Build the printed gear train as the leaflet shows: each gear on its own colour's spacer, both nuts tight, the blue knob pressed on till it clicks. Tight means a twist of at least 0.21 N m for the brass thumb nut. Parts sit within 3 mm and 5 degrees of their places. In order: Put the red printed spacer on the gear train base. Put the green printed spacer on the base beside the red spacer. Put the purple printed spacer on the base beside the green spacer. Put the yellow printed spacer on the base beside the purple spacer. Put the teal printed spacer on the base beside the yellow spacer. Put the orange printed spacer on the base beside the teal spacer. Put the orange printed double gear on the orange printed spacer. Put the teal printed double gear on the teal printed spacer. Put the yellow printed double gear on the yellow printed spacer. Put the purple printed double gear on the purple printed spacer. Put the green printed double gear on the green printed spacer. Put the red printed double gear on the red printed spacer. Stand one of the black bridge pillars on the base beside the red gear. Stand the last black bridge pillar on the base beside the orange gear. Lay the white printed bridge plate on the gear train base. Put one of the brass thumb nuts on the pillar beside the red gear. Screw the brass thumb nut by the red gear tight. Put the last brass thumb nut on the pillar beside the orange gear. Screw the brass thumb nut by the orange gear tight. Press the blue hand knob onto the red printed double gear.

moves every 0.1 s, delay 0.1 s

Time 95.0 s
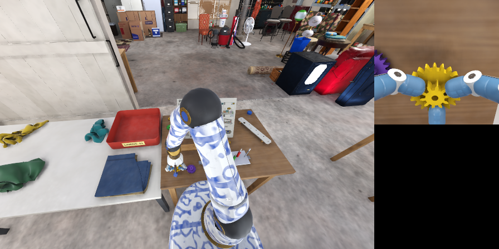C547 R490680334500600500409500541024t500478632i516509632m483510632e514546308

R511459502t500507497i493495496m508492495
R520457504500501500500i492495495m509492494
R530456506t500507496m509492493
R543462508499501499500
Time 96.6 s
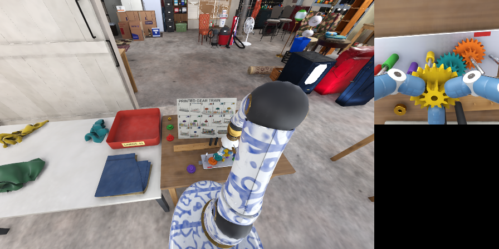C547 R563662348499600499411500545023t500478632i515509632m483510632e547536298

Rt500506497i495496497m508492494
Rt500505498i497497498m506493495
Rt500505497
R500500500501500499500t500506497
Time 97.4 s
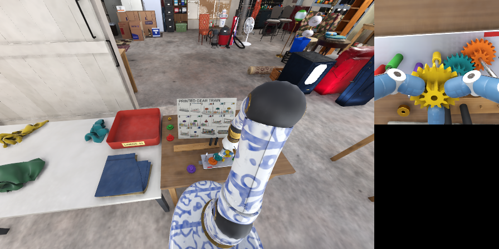C547 R565665348501600502410500544024t500478632i516509632m483509632e548537300

R499505499
R500505500
R500506500
R500506500
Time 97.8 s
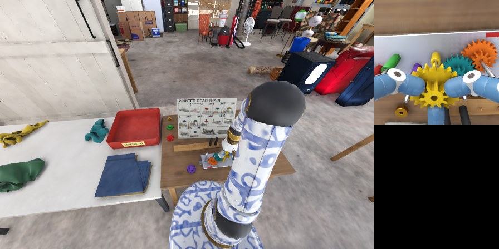C547 R564667348501600504410499544024t500478632i516509632m483509632e548538301

hold
hold
hold
R500506500
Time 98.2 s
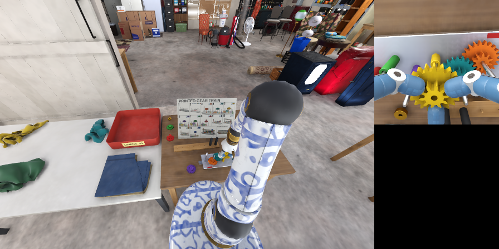C547 R564669348501600504410499544024t500478632i516509632m483509632e548538303

R500512500
R500518500
R500521500
R500519500m507493494
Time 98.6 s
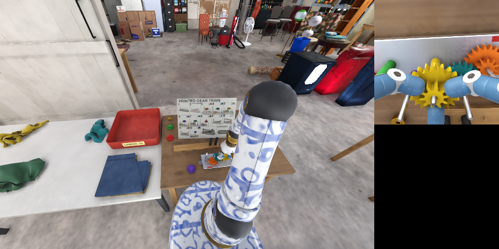C547 R564674348501600504410499544024t500478632i516508632m483509632e550540307

R500516500t500507496i496496497m508492493
R500511500i498497498m507492494
R500507500t500506497m506493495
R500503500
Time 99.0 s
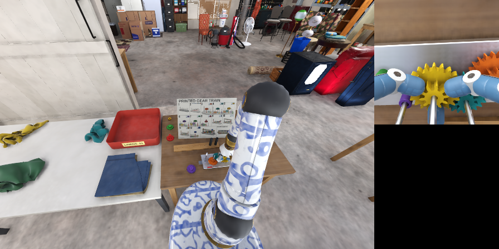C547 R564681348501600504410499544024t500478632i516508632m483509632e552544312

hold
hold
Rt500505498i499498499m505495496
R500499500t500502499i499499500m502498499
R500498500t500499500i501500500m499500500
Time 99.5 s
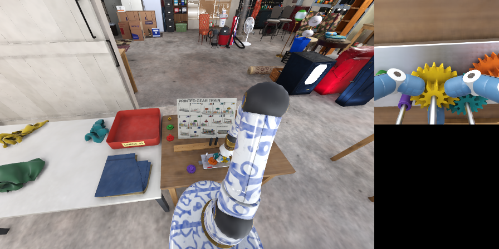C547 R564681348501600504410499544024t500478632i516508632m483509632e552545313

R500497500t500499500i501501500m499500500
R500494500499499500500t500498500i502501500m498501500
R500491500t500498500i503501500m498501500
R500485500t500494500i506504500m494503500
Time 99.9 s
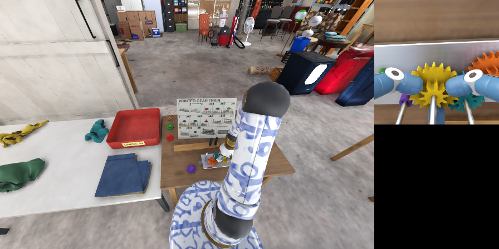C547 R564679348501600504410499543028t500475633i518509632m481511633e552544312

R500481499t500496500i506504500m494503500
R500475500499499500500i505504500
R499471500
R492468498499499500500
